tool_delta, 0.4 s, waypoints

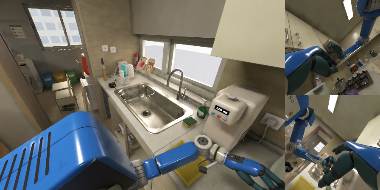R 403 398 71, -51 57 64, -36 -82 45, 96, tips 15 -13 123, 21 104 125, 4 106 125. L 394 433 136, 55 43 -72, -31 90 30, 0, tips 15 -39 123, 22 -52 125, 3 -53 125. Base. Head 51 30. Camera 1615, 0 50 86, 100 0 0

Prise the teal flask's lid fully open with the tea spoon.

R500499500500500500500t500500500i500501499m499500500 L500500500500500500500t501480492i499510496m501509496 B513563504 E499500
